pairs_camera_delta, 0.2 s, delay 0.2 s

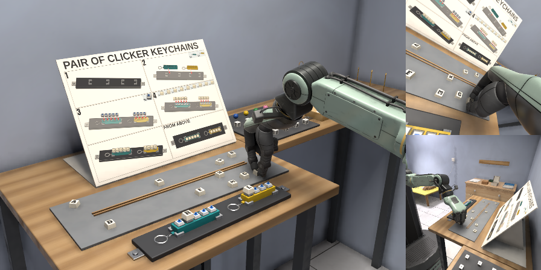R 130 73 1037, 0 92 38, -40 -35 85, 1, tips 19 43 149, 21 73 152, 8 53 90, -13 49 80. Base. Camera 486, 0 -93 -38

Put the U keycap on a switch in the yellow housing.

position x=+0 y=+1 z=-2 rotation rx=-0.3 ry=+0.0 rz=-0.2 grip=-1 thumb thumb_x=+1 thumb_y=+7 thumb_z=-2 index index_x=+1 index_y=-9 index_z=-3 middle middle_x=+0 middle_y=-1 middle_z=-4 ring ring_x=+0 ring_y=+0 ring_z=-4 | base forward=+0 left=+0 turn_left=+0.0
